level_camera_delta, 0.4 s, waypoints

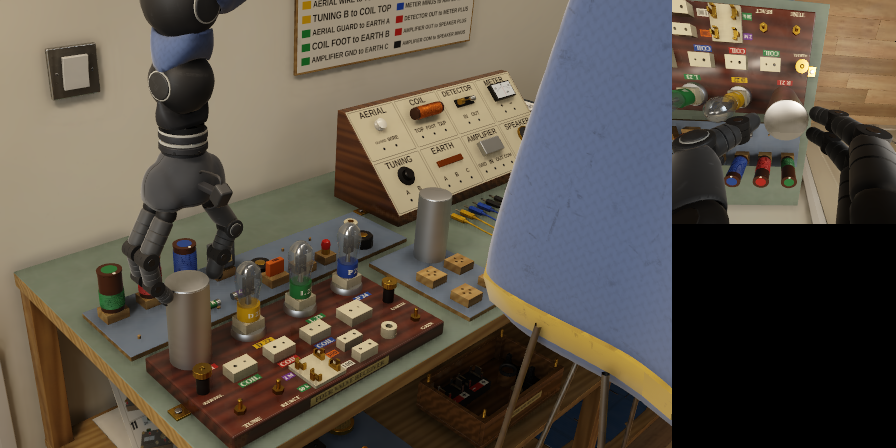R -178 514 867, -2 100 -2, -73 -3 -68, 63, tips 0 -43 176, 15 43 178, -15 42 178. Base. Camera 670, 2 44 90, 100 -4 0

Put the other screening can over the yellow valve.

R546456541500500500502t500498501i500501500m500501500 B500500500
